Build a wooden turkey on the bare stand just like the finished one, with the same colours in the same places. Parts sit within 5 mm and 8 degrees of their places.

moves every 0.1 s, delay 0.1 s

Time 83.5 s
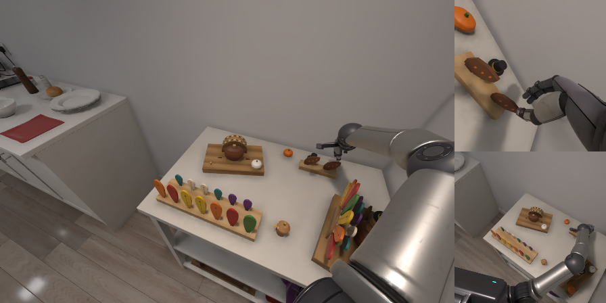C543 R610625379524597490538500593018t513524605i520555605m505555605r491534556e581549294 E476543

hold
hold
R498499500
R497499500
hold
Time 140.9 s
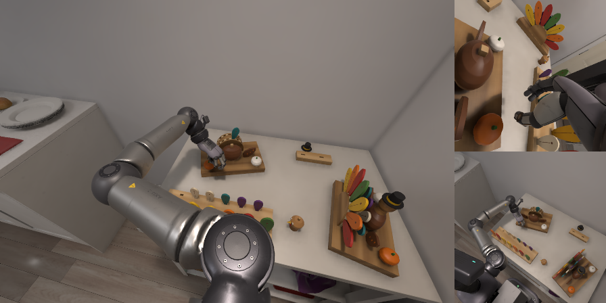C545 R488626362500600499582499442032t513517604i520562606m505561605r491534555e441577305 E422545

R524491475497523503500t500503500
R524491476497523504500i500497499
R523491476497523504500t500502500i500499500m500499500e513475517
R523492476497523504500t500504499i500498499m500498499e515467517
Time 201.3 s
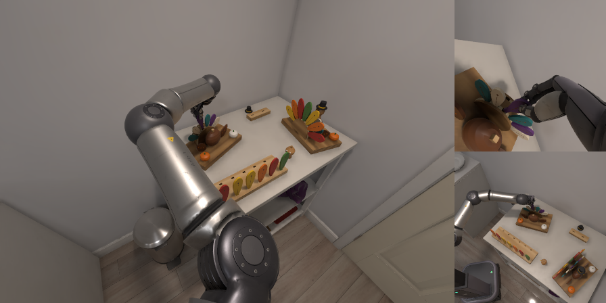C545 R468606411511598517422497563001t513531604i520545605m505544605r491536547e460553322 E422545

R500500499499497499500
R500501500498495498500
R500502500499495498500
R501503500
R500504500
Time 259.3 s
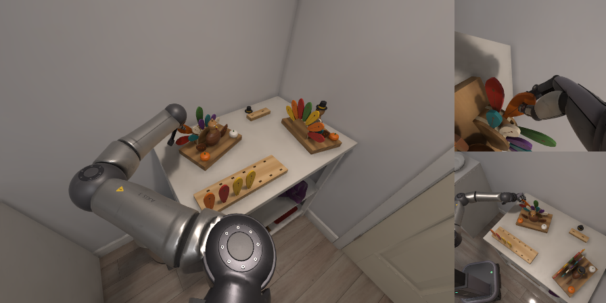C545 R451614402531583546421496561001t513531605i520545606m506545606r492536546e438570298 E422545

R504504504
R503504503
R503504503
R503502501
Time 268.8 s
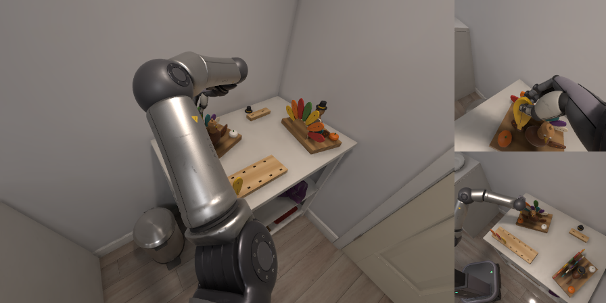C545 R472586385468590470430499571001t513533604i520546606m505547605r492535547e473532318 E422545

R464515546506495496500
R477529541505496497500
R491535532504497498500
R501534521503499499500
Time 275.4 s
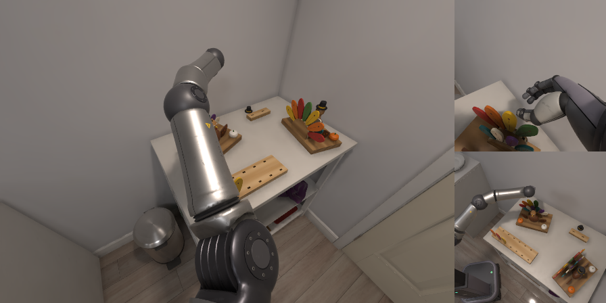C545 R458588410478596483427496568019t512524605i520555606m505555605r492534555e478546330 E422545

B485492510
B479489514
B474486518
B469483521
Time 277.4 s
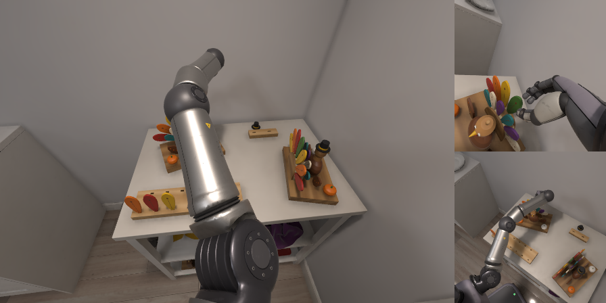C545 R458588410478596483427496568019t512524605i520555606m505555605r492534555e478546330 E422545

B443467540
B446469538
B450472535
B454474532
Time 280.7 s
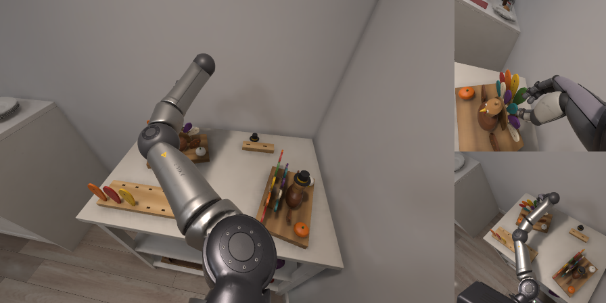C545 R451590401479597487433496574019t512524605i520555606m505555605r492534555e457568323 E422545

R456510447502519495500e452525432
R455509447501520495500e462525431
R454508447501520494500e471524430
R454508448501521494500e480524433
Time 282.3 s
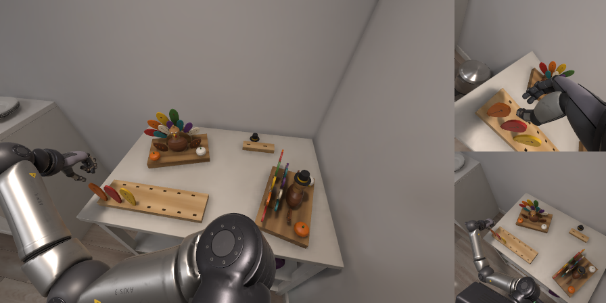C545 R390609334501600501515499599019t512524605i520555606m505555605r492534555e436597263 E422545

hold
hold
hold
hold
hold
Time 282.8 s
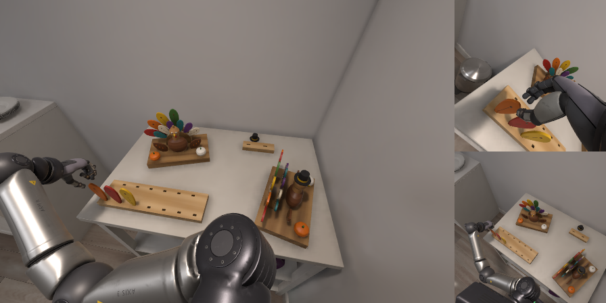C545 R388613333500600500516500599019t512524605i520555606m505555605r492534555e437598262 E422545

R501498500
hold
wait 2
R501510500
R501520501e505513502
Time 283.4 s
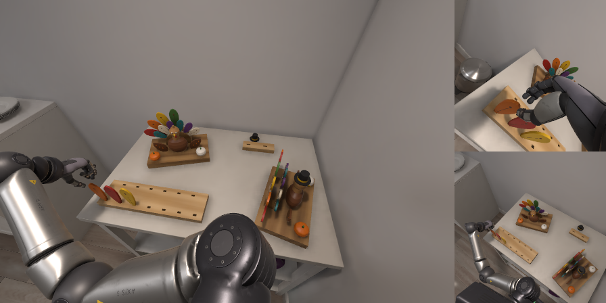C545 R388613333500600500516500599019t512524605i520555606m505555605r492534555e437598262 E422545

R501525500500499500500e506516502
R500520500e505514502
R500512499
hold
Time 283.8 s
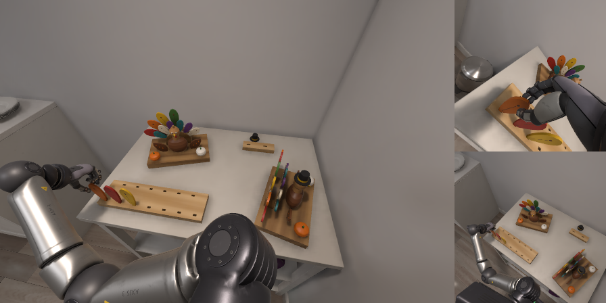C545 R388621333501600500515500599019t512524605i520555606m505555605r492534555e439602263 E422545

R501500499
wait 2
Rt500506500i500494500m500495500
hold
Rt500506500i500493500m500495500
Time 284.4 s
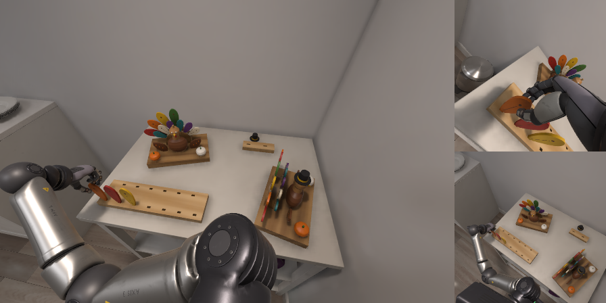C545 R388621333500600500515500599017t512525605i520554606m505554605r492534555e439603263 E422545

Rt500505500i500493500m500495500
Rt500505500i500493500m500495500
Rt500505500i500495499m500495500
Rt500502499i500497499m500499500
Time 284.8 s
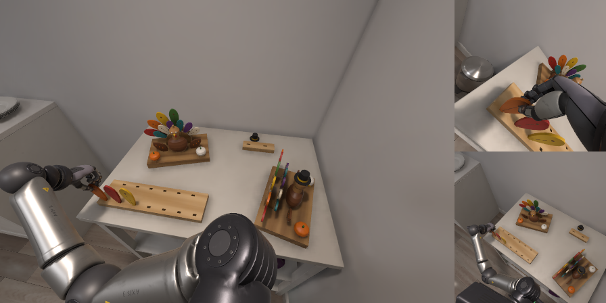C545 R388621333500600500515500599004t512530605i520546607m505547606r492534555e439603263 E422545

Rt501509497i499494498m500498498
Rt502515494i498492497m500495497r500500498
Rt502518493i497490496m500493496
Rr500500497
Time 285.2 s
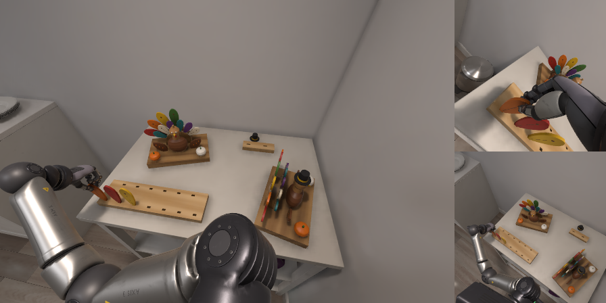C545 R388621333500600500515500599002t512531605i521545606m505546605r492534555e439603263 E422545

Ri497489496
R501493499r500500498
R501482499r500500498
R506471503500500501500
R516464510501499503500i497490496r500500498e496491504
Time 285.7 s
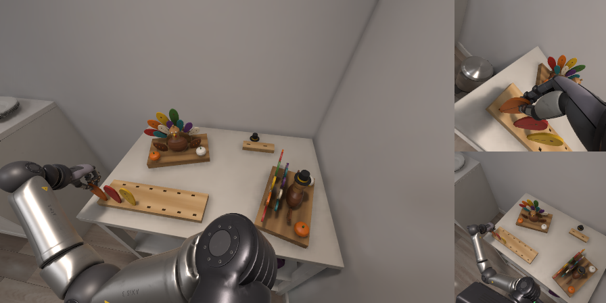C545 R389619333500600500515500599001t512532605i521545606m506546605r492534551e438602263 E422545

R529463520501498504500e498496506
R540464529501498506500r500501498e499498508
R546467534501497508500e498498512
R550469536502497509500e498497515
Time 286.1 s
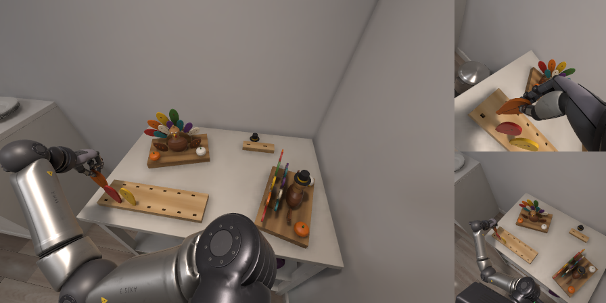C545 R394609338497600501514500599001t512532605i521544606m506546605r492534549e437600265 E422545

R551471537502497509500t503517493r500501499e497494520
R551472538502497510500e497491526
R551474539501496510500e497489531
R552476539501496511500e498486536
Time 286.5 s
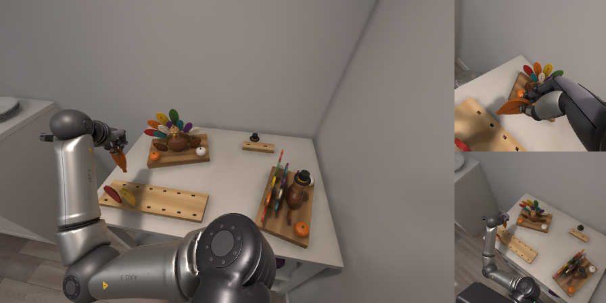C545 R411598351486599502510500600001t512532605i521544606m506546605r492535548e436598271 E422545

R552477540502496511500e497476535
R553479540502496512500e498469536
R552481540502496512500e502467541
R553484541501496512500e509470550
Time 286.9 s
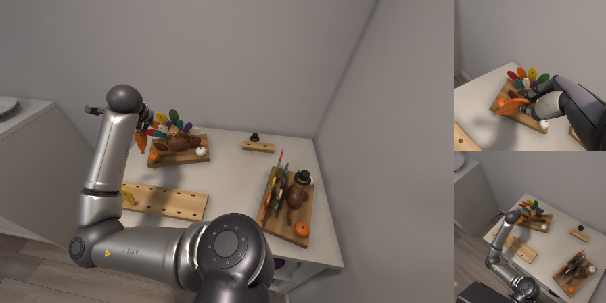C545 R431589367471596502504499600001t512532604i521544606m506546605r492536548e435591283 E422545

R553487542501496512500t504517494r500501499e516473555
R553489544501495512500e523474558
R552492544500496512500
R552494544500496512500
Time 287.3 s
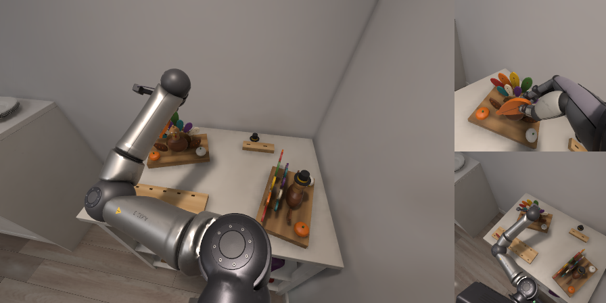C545 R446584380459591501500499600001t512532605i521544606m506546605r492536547e440581301 E422545

R551499545500496512500e539466551
R550503546500496512500e545470548
R547509547500496511500e551478545
R545515548500497510500e557482542
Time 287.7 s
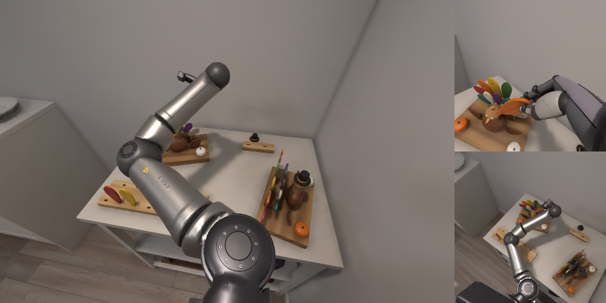C545 R464583397446584497494499600001t512532605i521544606m506546605r492537547e452570319 E422545

R537524547500497510500
R525535545500497509500
R507544535500497508500
R488548522500498507500
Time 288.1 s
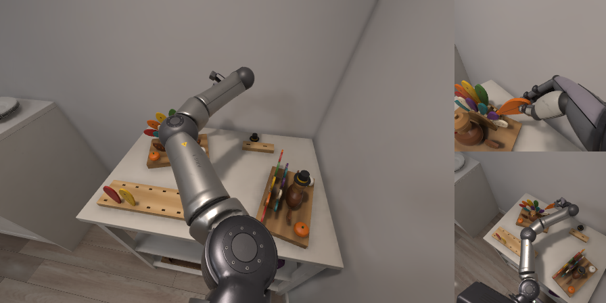C545 R479591416434575493489499599001t512532605i521544606m506546605r492537547e472566333 E422545

R476544510500499506500
R474534501e494515499
R480521498t505517493e493511499
R489510498500500500500e495507498
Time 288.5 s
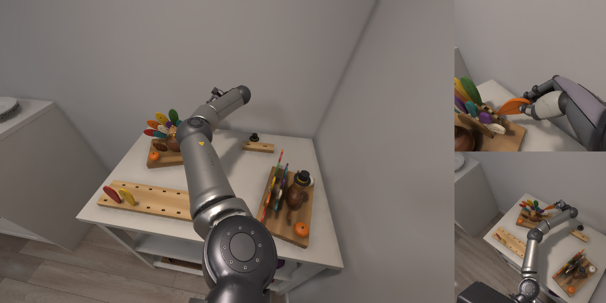C545 R475605421429570492487498599001t512532605i521544606m506546605r492537547e477571335 E422545

hold
hold
R500499498
hold
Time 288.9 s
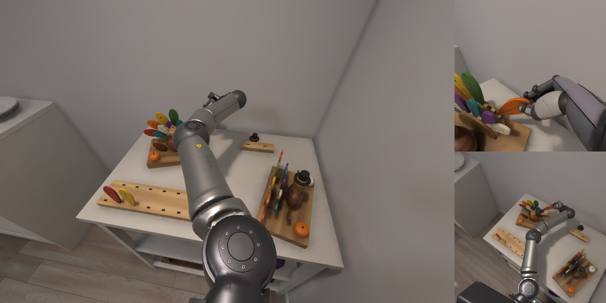C545 R471609421429570492487498599001t513532605i521544606m506546605r492537547e476572335 E422545

hold
R500500499496504500500
R500502500493508501500
R499502500493508501500
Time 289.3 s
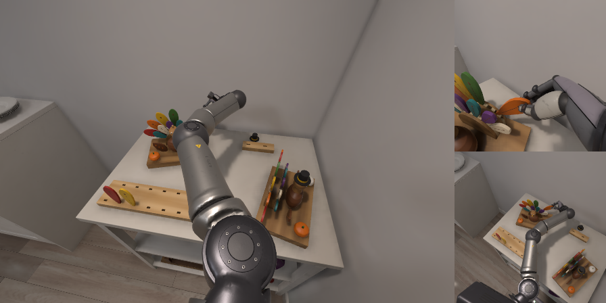C545 R471609421428569492489501599001t513532605i521544606m506546605r492537547e476572335 E422545

R498502499
R496503498
R495504498
R494505498
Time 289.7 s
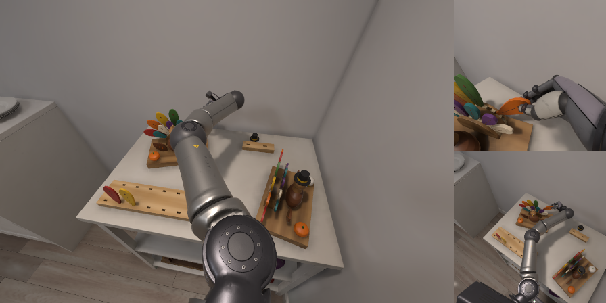C545 R470610421427568492495505600001t513532605i521544606m506546605r492537547e474572334 E422545

R493506497
R492507497
R492507497
hold
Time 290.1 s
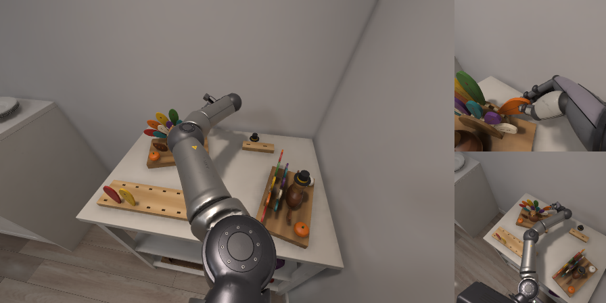C545 R468613421427568492495505600001t513532605i521544606m506546605r492537547e473573334 E422545

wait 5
R499499499
hold
hold
hold
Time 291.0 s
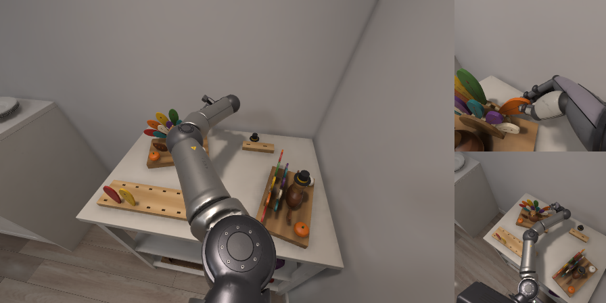C545 R467614421427568492495505600001t513532605i521544606m506546605r492537547e472573333 E422545

Rt503513496i497492497m499495498
Rt501504499i499497499m500498499
Rt500499500i500501500m500501500
Rt500498500i500502500m500502500
Rt500497500i500503500m500503500
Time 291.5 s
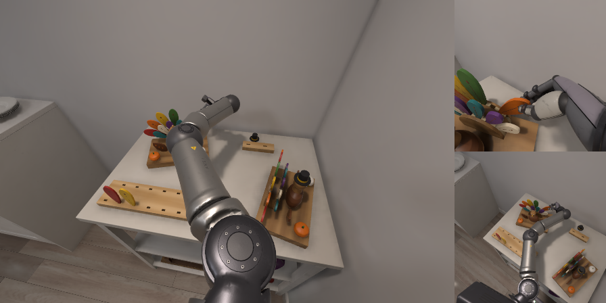C545 R467614421427568492495505600003t513530605i521545606m506547605r492537547e472573333 E422545

Rt500496500i500504500m500504500
Rt500494500i500510500m500507500r500499504
Ri499508499m500505500
Rt500498499i499505499r500499504
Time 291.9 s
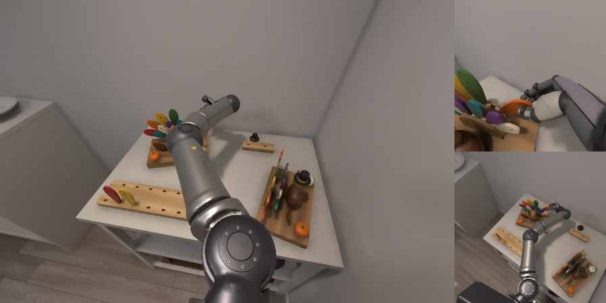C545 R467614421427568492495505600013t513526605i521551606m506552605r492536547e472573333 E422545

Rr500499504
Rr500499504
Rr500499504
R501497498i500499500
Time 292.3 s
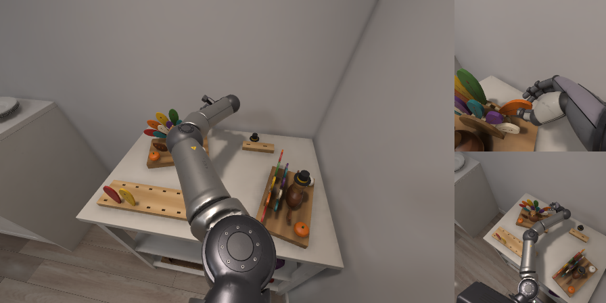C545 R467614421427568492495505600019t513524604i520555605m506555605r492535553e472573333 E422545

R509490499500499500500
R515481498500498500500
R510475490501492498500e506494503
R498474480501486496500e497494498
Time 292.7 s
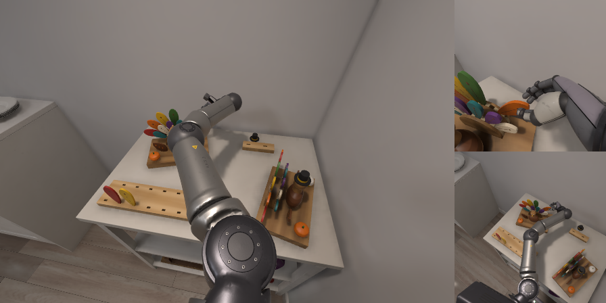C545 R468613421427568492494505600018t513524604i520555605m506555605r492534555e474572334 E422545

R486477472502480494500
R479481470502478494500
R478484471502477494500
R479487473502477495500
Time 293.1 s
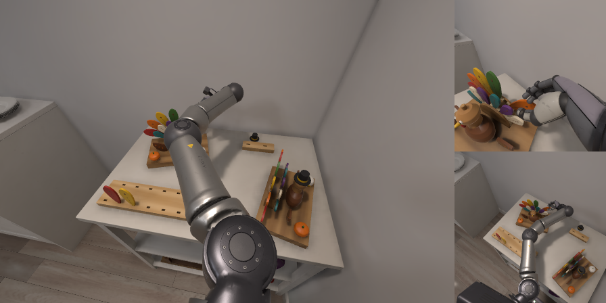C545 R467604413435573479474504596018t513524604i520554605m506555605r492534556e471569333 E422545

R479488474502477495500
R479489474503477495500e494491496
R479490475504477495500e494490496
R480491475504477495500e494487494
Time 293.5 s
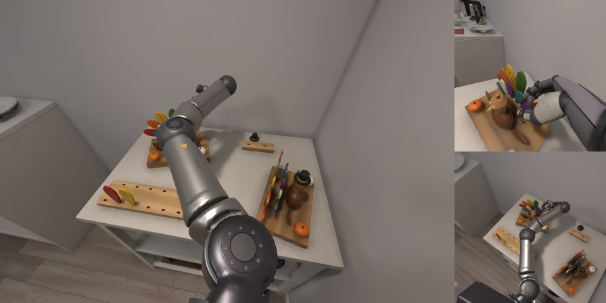C545 R459600403448578465449505586018t513524604i520554605m506555605r492534556e468567331 E422545

R481492476504478495500e495487496
R481493477504478496500e495485493
R481493477505478496500e496483495
R481494477505477496500e497481493
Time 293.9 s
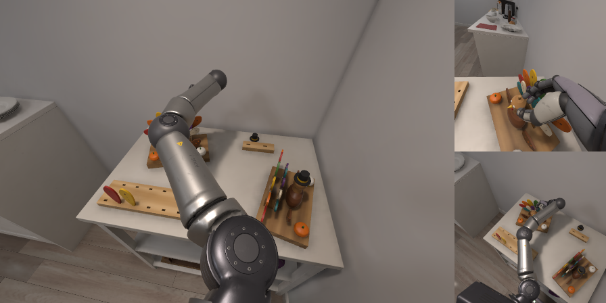C545 R454598396461582457430504571018t513524604i520554605m506555605r492534556e465562329 E422545

R481494477506477497500e497482493
R481495477506477497500e497482492
R481496477506477498500e497483492
R481496477506477498500e497484492
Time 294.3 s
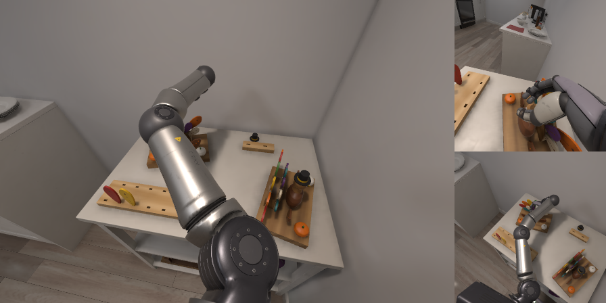C545 R448596388477586454413504550018t513524604i520554605m506555605r492534556e464556326 E422545

R482496477506478498500e498483492
R482497477506478499500e498484492
R483497477506478499500e499485492
R482498477506477500500e498488492
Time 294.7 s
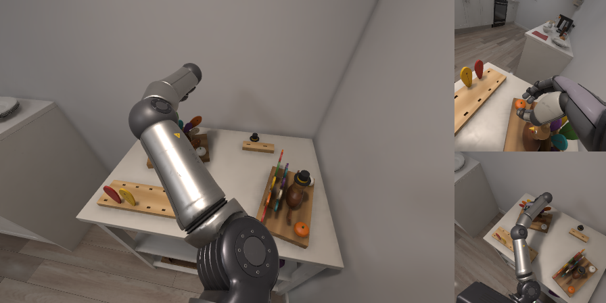C545 R442595380492590456403503524018t513524604i520554605m506555605r492534556e463549322 E422545

R482498477507477500500e497489492
R482499477507477500500e494492491
R483499477506478501500e493493490
R483500477506478501500e494493491
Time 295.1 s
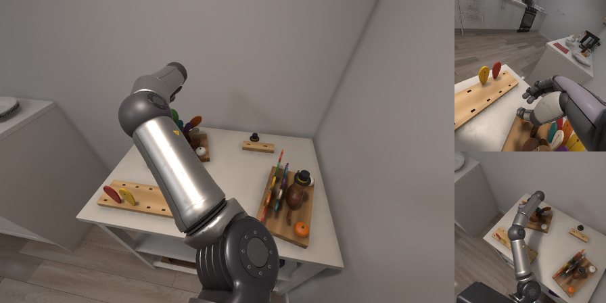C545 R435595372505593464400503493018t513524604i520554605m506555605r492534556e461545319 E422545

R483501477506478502500
R483501476506477502500
R483501476505477503500
R482502475505477503500
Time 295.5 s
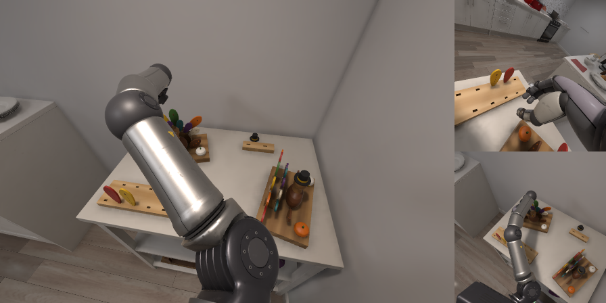C545 R429596365512596474406502467018t513524604i520554605m506555605r492534556e458543315 E422545

R482503476505478503500e492497488
R483503475505478504500e493495488
R483503475505478504500
R482504475505477505500
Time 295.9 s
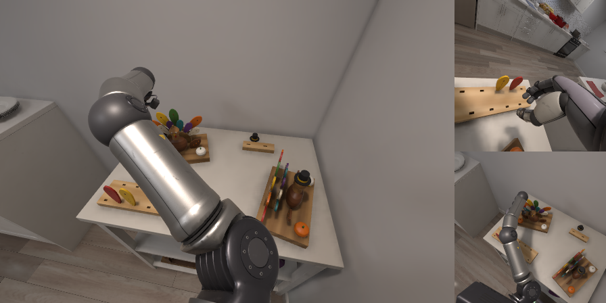C545 R423597357514598483418502442018t513524604i520554605m506555605r492534556e455542310 E422545

R482506475504477505500
R481507474504477505500
R481507473503478505500
R481508472503478505500
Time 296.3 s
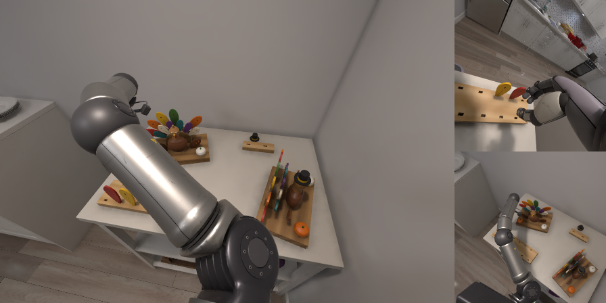C545 R416599348512599492438501422018t513524604i520554605m506555605r492534556e452541306 E422545

R480509472502478506500e487506485
R479511471502478506500
R478514470502478506500
R478517470502479506500
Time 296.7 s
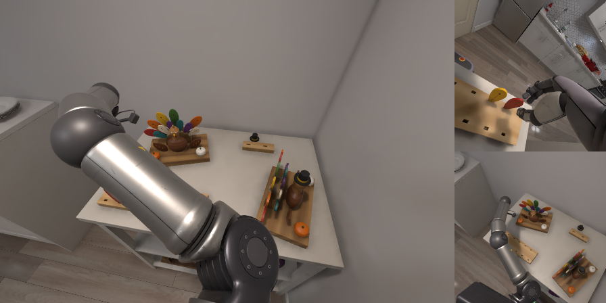C545 R409603339506600498461500408018t513524604i520554605m506555605r492534556e447543300 E422545

R484521477501483504500
R490522486500489503500
R496516494
R499508498
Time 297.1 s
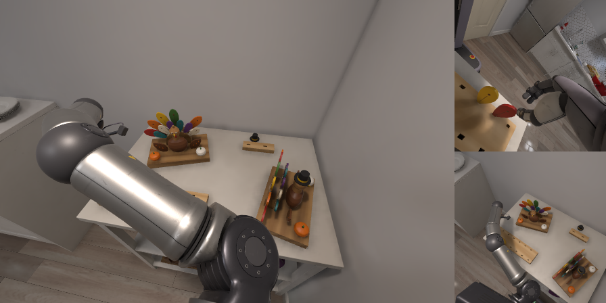C545 R402610331501600500482500402018t513524604i520554605m506555605r492534556e444546297 E422545

hold
hold
hold
hold
hold
